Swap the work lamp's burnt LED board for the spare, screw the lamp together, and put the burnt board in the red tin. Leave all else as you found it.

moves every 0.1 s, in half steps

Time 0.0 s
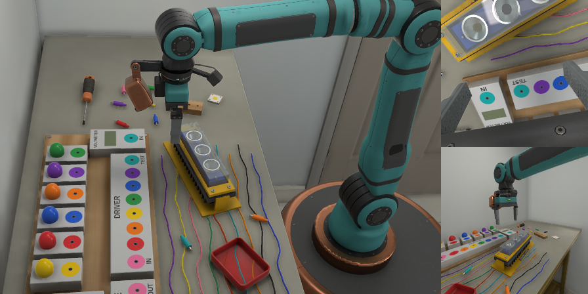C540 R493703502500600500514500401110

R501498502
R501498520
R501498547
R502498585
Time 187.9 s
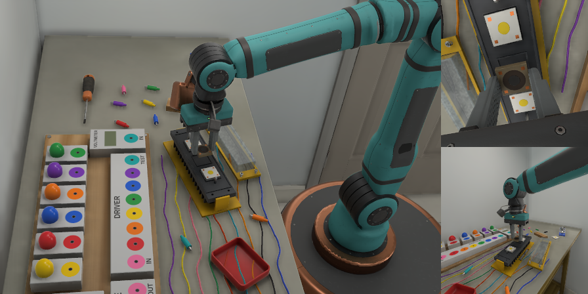C540 R511722504500600500409500459034

hold
hold
R505480493
R507464481500498500500
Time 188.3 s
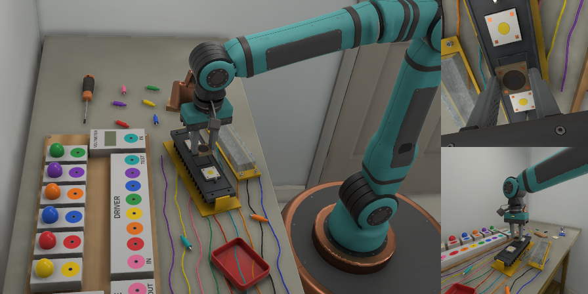C540 R511720503500600500409500459034

R519460449500494500500
R529474417500490500500
R539488392500488500500
R543496381499486498500
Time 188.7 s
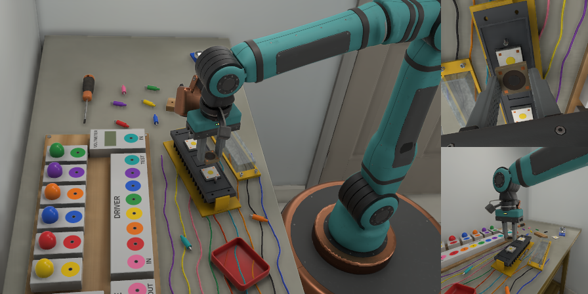C540 R516716490500600501411500455034

R544498377497486500500
R546498376497486500500
R545500374497486500500
R545500374499486498500
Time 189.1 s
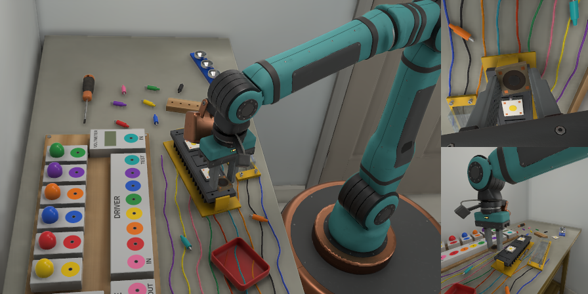C540 R523716469500600500415500447034

R543500376499486498500
R544500377500486500500
R544506380498486501500
R541516385497486500500
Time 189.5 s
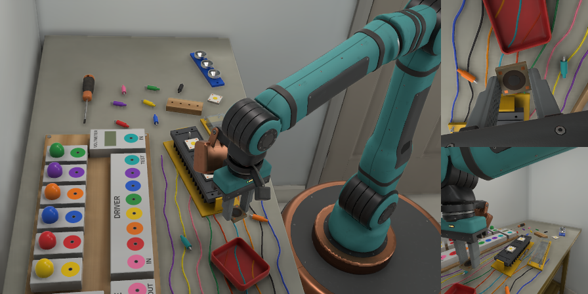C540 R530717448499600501420500441034

R534538407499488498500
R525558431499492498500
R514566461
R507556483
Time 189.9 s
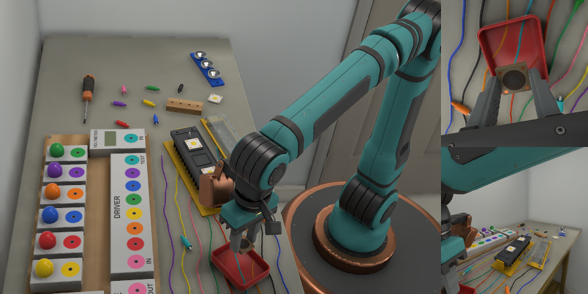C540 R534726437500600500422500437034

R505534496
R503514500
hold
hold
hold
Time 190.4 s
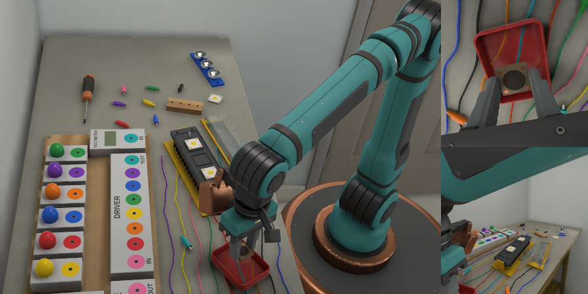C540 R534730436500600500422500437034

R498516501500498500500
R496534501500496500500
R496546501
R498542501
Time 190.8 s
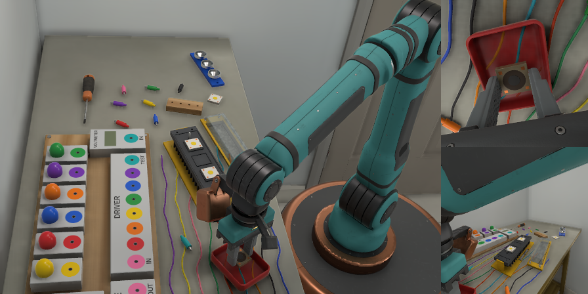C540 R534735436500600500423500436034

R501532502498498501500
R503524503498498501510
R501514502498498501508
R501504502500500500500
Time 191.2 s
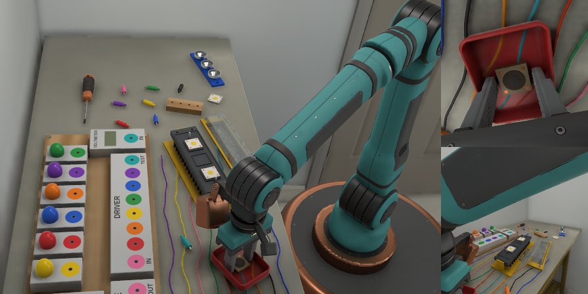C540 R534740436500600500424500435042

hold
hold
hold
R501472502
R503442503
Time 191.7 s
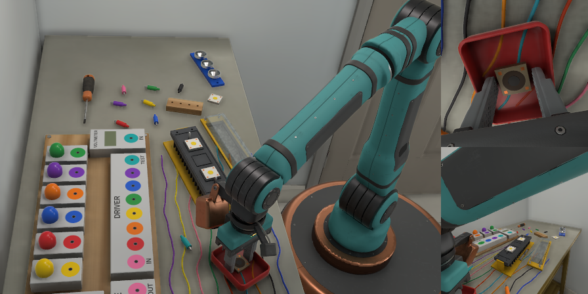C540 R534739436500600500424500435042

R501408507
R502394517500504500506
R496404548500510500500
R494428582500516500500
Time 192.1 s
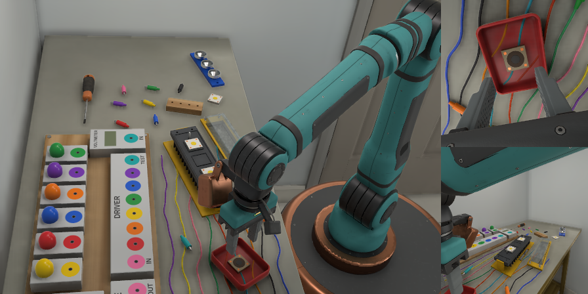C540 R534724439500600500423500437048

R490460614500522500500
R489486631500526500500
R488502640500528500500
R488508642500528500500
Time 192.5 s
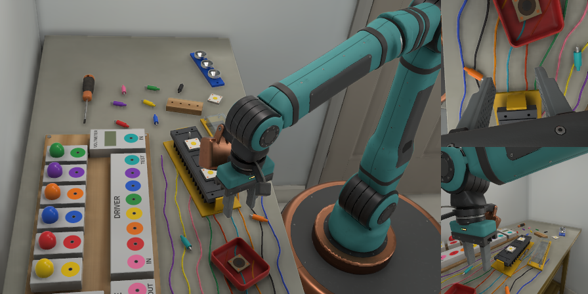C540 R531720459500600499415500448048

R488508642501528502500
R488510642501528502500
R490510641501528502500
R488510642503528500500
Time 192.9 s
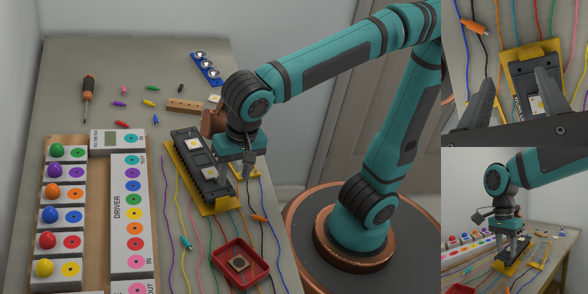C540 R529721479500600499408500461048

R487510641503528500500
R487510641503530500500
R487510641501530502500
R490510641501530502500
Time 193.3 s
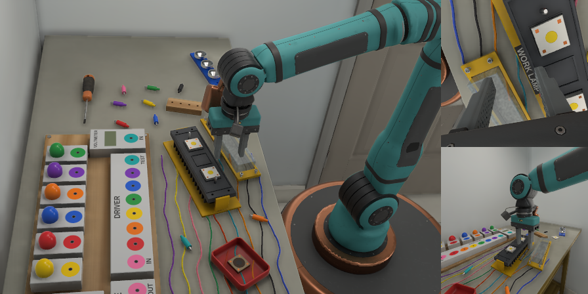C540 R527723506500600499402500479048

R488508642501528502500
R488510642503528500500
R487510641503528500500
R487510641503528500500
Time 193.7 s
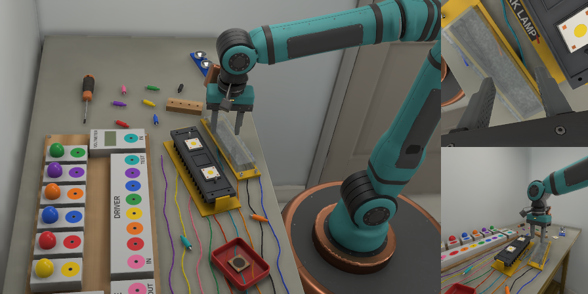C540 R524725529500600499400500495048

R487510641503528500500
R488510642503528500500
R488510642502528499500
R487510641502528499500
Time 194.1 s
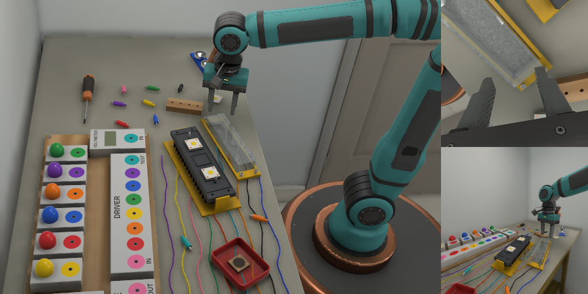C540 R522727552500600499401500512048

R487510641503528500500
R487510635503528500500
R492508616503524500500
R492506589501518502500
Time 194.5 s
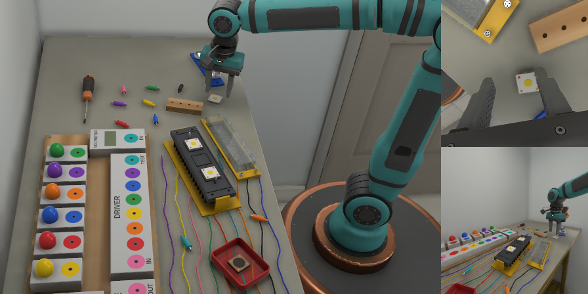C540 R520729575500600499404501527048

R496502554501510502500
hold
hold
hold
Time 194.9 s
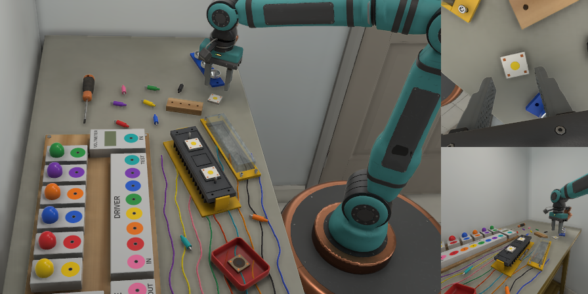C540 R519729582500600499405500532048

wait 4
R500498497
hold
hold
hold
R503526500
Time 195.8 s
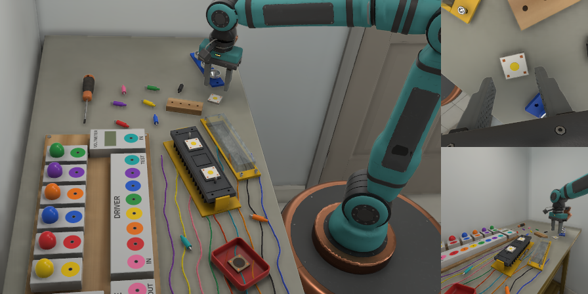C540 R519729581500600500405500532048

R504552502
R504566502
R504556502
R503532500
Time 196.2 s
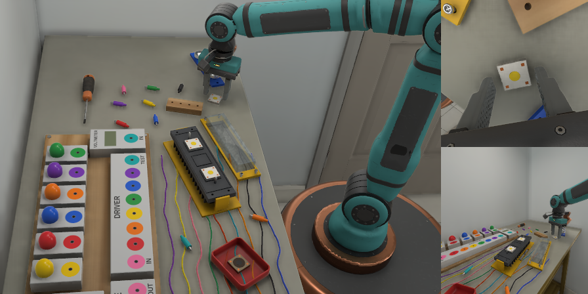C540 R519738582500600500405500532048

hold
hold
R502498499500500500460
R503498500502500499460
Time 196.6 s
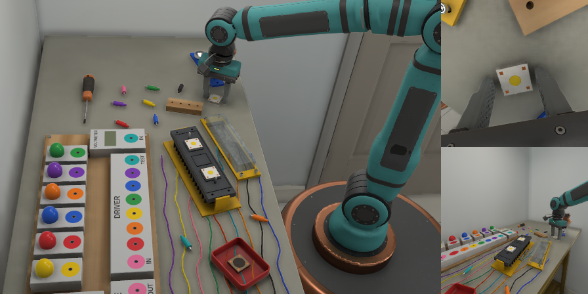C540 R519740582500600500405500532040

R503498500500500500460
hold
R502498499
hold
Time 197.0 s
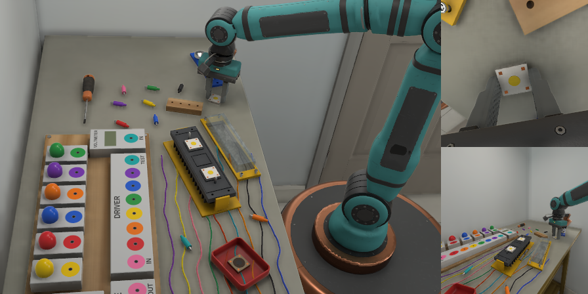C540 R519740582500600499405500532034

hold
R502486499
R502474499
R502462499
R503460500
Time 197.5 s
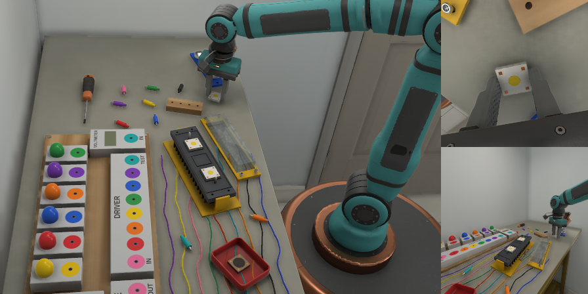C540 R519737582500600500405500532034

R503470500
hold
hold
R502498499
hold
